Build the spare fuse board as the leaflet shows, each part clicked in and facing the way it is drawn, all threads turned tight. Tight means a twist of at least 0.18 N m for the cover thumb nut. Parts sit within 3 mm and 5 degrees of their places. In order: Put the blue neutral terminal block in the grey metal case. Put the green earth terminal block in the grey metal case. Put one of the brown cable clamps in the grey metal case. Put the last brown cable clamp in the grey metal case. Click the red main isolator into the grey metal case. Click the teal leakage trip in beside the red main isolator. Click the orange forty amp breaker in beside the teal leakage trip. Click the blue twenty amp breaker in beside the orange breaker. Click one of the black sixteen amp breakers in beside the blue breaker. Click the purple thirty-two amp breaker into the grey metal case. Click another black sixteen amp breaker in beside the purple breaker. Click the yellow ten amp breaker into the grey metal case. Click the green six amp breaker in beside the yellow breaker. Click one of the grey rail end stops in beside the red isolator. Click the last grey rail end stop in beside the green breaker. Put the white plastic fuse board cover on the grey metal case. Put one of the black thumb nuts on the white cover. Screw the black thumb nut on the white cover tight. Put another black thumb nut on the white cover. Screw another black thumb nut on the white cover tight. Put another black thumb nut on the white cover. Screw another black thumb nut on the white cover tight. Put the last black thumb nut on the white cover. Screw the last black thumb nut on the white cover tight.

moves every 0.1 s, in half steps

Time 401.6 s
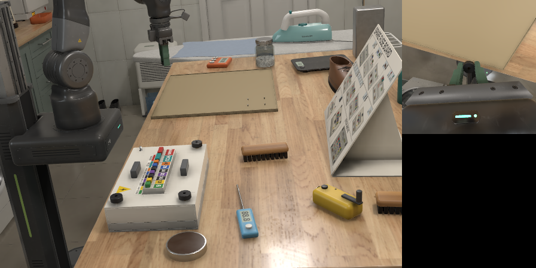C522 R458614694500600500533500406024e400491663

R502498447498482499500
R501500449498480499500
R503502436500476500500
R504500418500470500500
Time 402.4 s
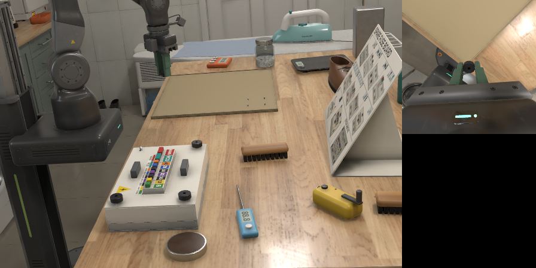C522 R459614659500600501571501429024e394490653

R498500395497462501500
R497500396497462501500
R495500395498462499500
R494500397498462499500
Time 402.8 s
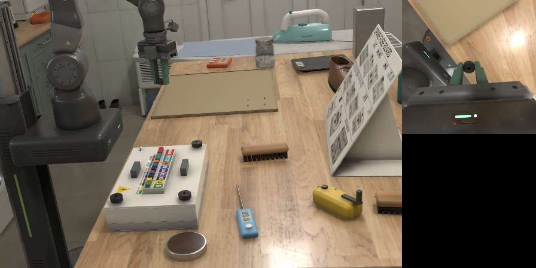C522 R458614637500600501588500452024e394490650

R492500396497462501500
R492500396497462501500
R491500395498462499500
R488500395498462499500
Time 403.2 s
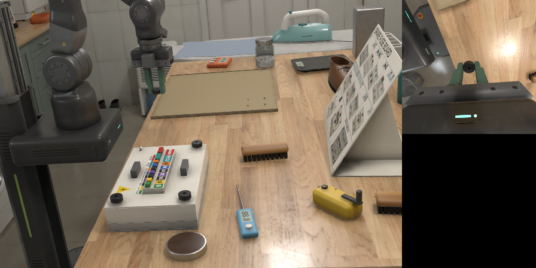C522 R456615615500600501598500478024e398490647

R486500399497462501500
R488500410497466501500
R490498423497470501500
R492498441497478501500
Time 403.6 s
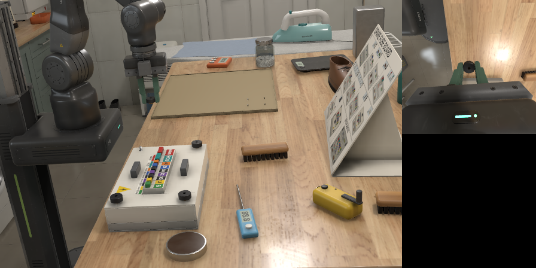C522 R454614597500600500600500502024e403491641

R494500454498484499500
R491502443500478500500
R489502420500470500500
R485504403499464502500
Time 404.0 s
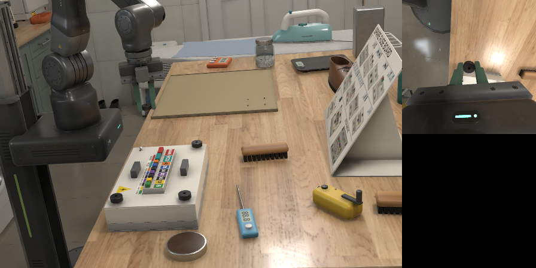C522 R452615582500600501598500521024e407493635

R483508399497462501500
R484516402498464499500
R485524410498466499500
R490528437499476502500
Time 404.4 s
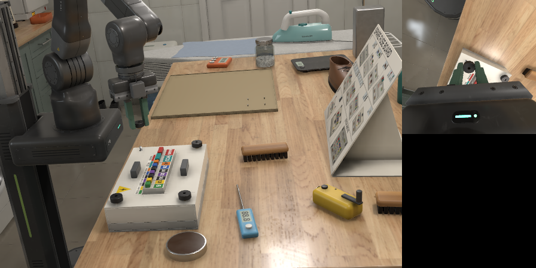C522 R449619562500600501589499545024e414497622

R495526466499486502500
R497516489498494499500
hold
hold
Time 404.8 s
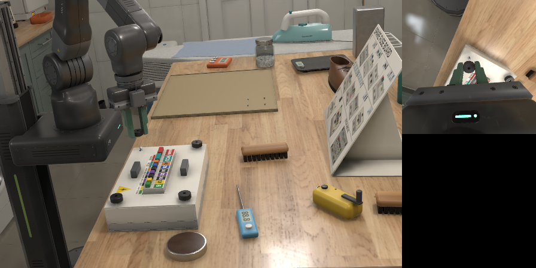C522 R448622559500600500587500549024e416499617

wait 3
R500498504
R498498506
hold
hold
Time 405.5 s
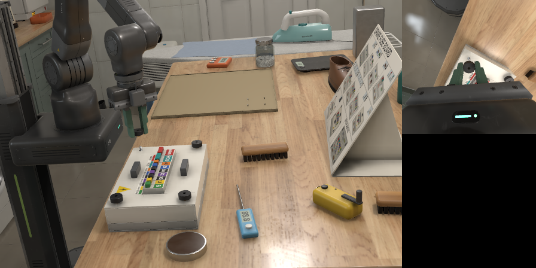C522 R448622559500600500587500549024e416499618

hold
R499512502
R499526502
R499532502
R501532503
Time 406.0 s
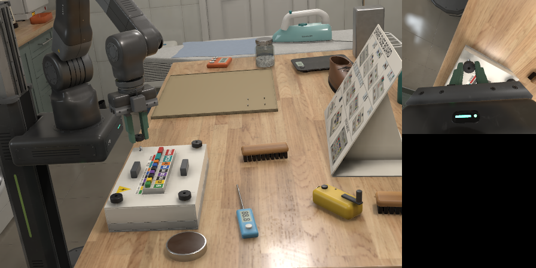C522 R448627559500600500587500549024e418500615

R501524503
R499516502
R498512503
R499510502
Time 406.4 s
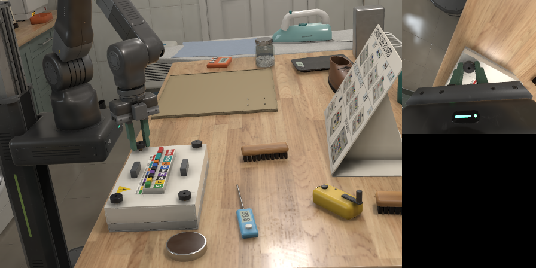C522 R448631559500600500587500549024e421502613

R499506502
hold
hold
R499506502500544500500
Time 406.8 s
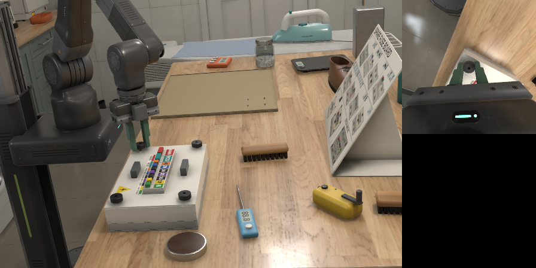C522 R448631559500600500589500546024e421502613

R499506502500588500500
R499506502500604500500
R499506502500606500500
R499506502500608500500
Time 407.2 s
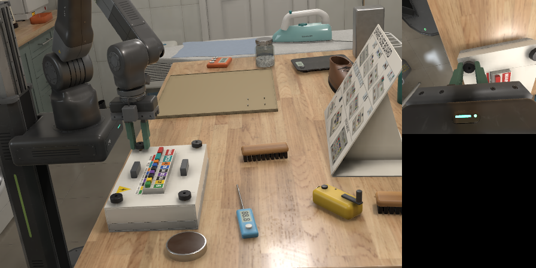C522 R448631559500600500596500471024e421502613

R499506502500608500500
R499506502500606500500
R499506502500606500500
R499506502500606500500
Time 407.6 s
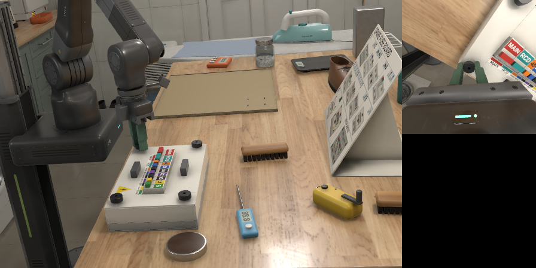C522 R448631559500600500548500412024e421502613

R499506502500608500500
R499506502500608500500
R499506502500606500500
R499506502500606500500
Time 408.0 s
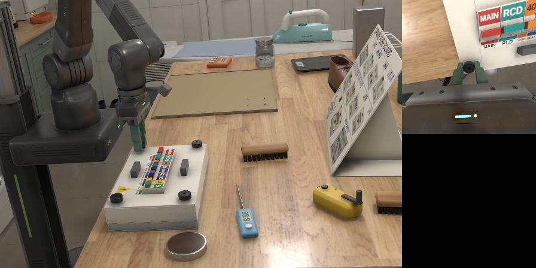C522 R448631559500600500472500404024e421502613

R499506502501608498500
R499506502501608498500
R499504502500606500500
R499504502500606500500
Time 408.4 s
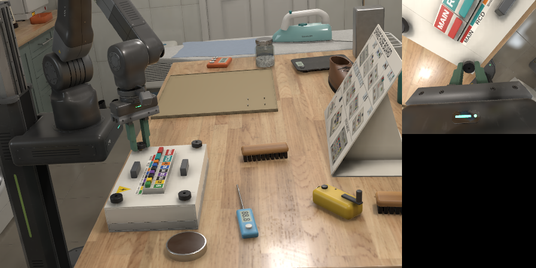C522 R448631559500600500412500452024e421502613

R499504502500606500500
R499504502500608500500
R499504502500608500500
R499504502500606500500
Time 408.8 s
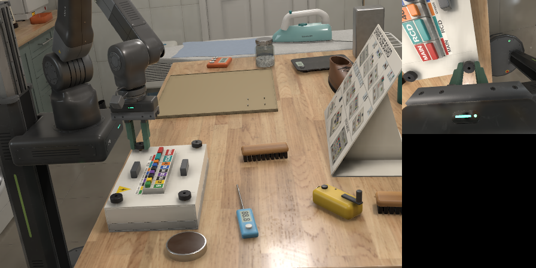C522 R448631559500600500404500529024e421502613

R499504502500606500500
R499504502501608498500
R499504502501608498500
R499504502500606500500
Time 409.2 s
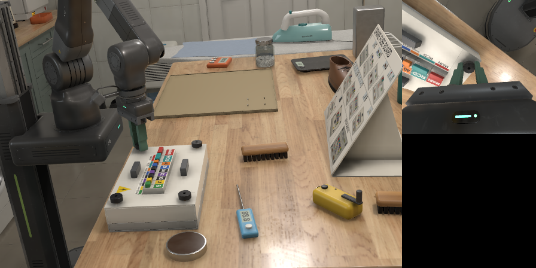C522 R448631559500600500453500588024e421502613

R499504502500606500500
R499504502500606500500
R499504502500600500500
R499504502500564500500
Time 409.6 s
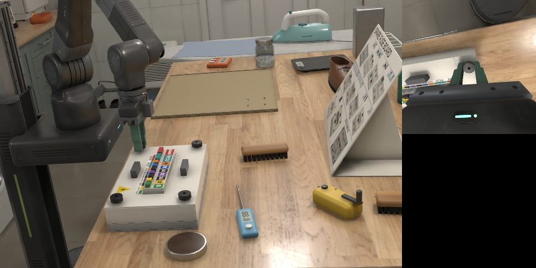C522 R448631559500600500523500597024e421502613

R499504502500524500500
hold
hold
R499504502500502500511
hold
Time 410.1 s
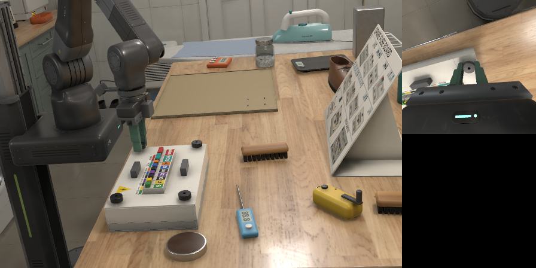C522 R448631559500600500528500596024e421502613

hold
hold
hold
hold
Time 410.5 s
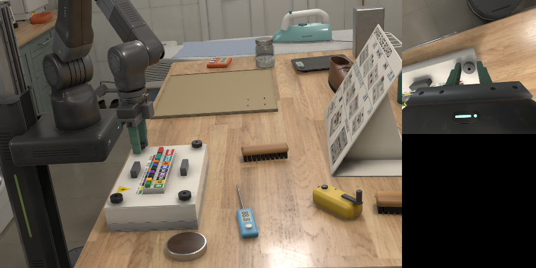C522 R448632559500600500528500596035e421502612

R499498502500476500500
R499498502500434500500
R499498502500406500500
R499498502500396500500
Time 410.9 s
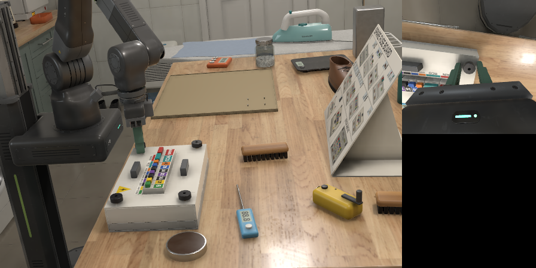C522 R448632559500600500477500597035e421502612

R499500502500394500500
R499500502500394500500
R500498504500394500500
R500498504500394500500
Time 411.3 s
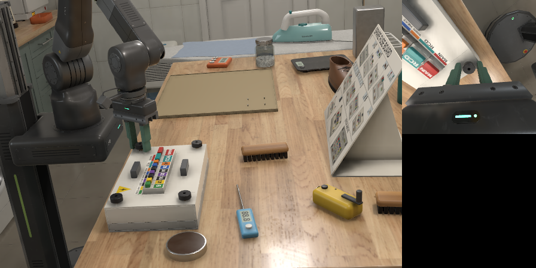C522 R448632559500600500415500552035e421502612

R499498502500396500500
R499500502500396500500
R499500502500394500500
R499500502500394500500
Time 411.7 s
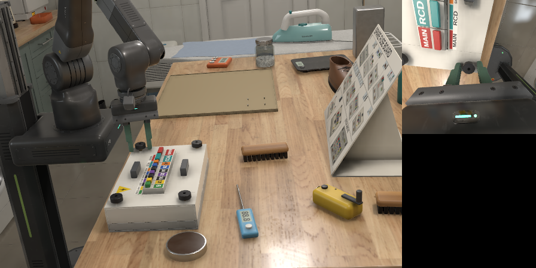C522 R448632559500600500403500477035e421502612

R499498502500394500500
R499498502500394500500
R499498502500396500500
R499498502500396500500
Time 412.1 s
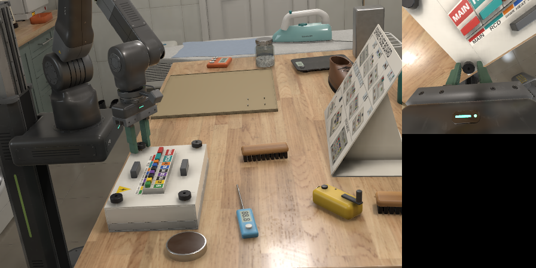C522 R448632559500600500447500415035e421502612

R499500502500394500500
R501500503500394500500
R501498503500394500500
R499498502500394500500
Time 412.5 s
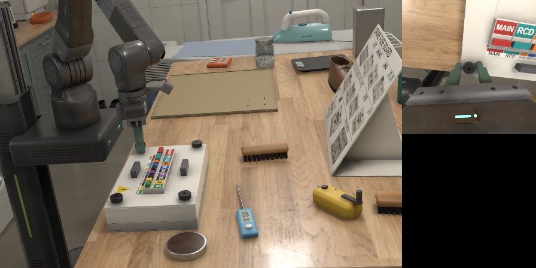C522 R448632559500600500523500403035e421502612

R499498502498396499500
R499500502498396499500
R498498503500394500500
R498498503500394500500
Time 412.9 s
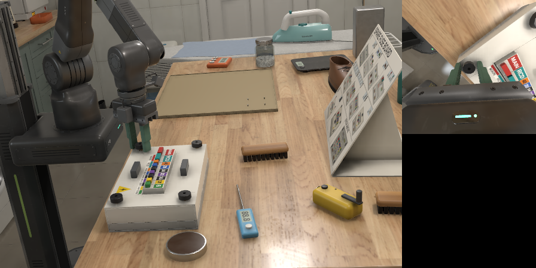C522 R448632559500600500585500447035e421502612

R499498502500394500500
R499500502500394500500
R499500502500396500500
R499498502500396500500
